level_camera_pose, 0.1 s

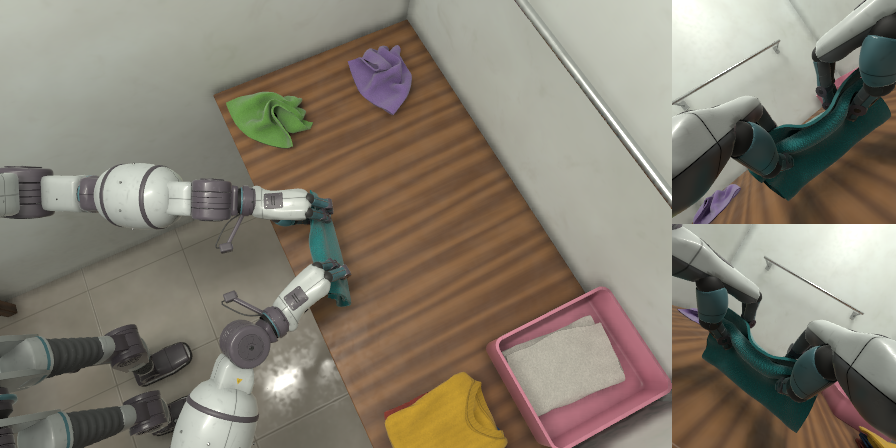R -7 1030 243, 50 77 41, 62 -64 45, 4, tips 20 44 153, 29 69 155, 5 67 155. L -34 1030 373, 60 80 8, -80 60 -2, 2, tips 22 -43 154, 25 -67 154, 7 -64 155. Base. Camera 1148, 0 94 33, 100 0 0
R498758311550577541562436545004t500500500i500500500m500500500 L491758343560580508420560498002t500500500i500500500m500500500 B500500500

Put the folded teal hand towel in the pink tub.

R504754307547581535569441542000t505533487i500477490m502487494 L500754341555584506416554505000t503467486i503522491m500511494
